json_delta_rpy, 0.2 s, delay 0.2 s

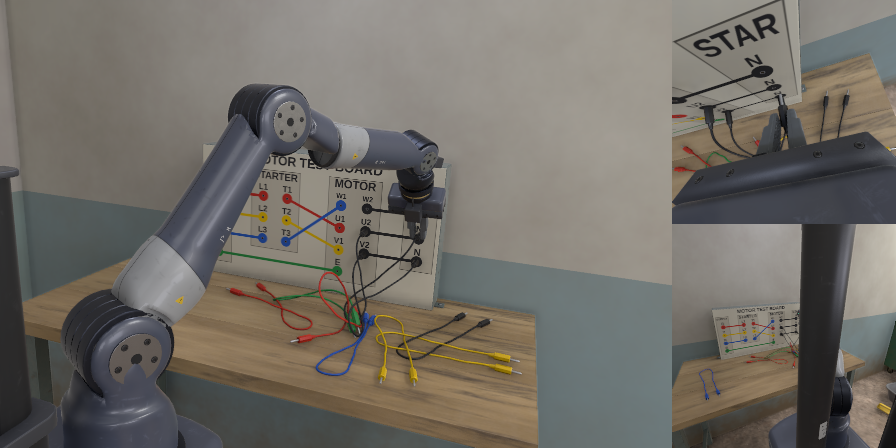R 678 -275 203, 56 0 -83, 0 -100 0, 12. Base. Camera -459 -458 503, 92 30 -25, 32 -94 5

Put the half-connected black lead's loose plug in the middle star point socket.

{"arm": {"position": {"x": 9.9, "y": 1.4, "z": -3.4}, "grip": 0.00}}
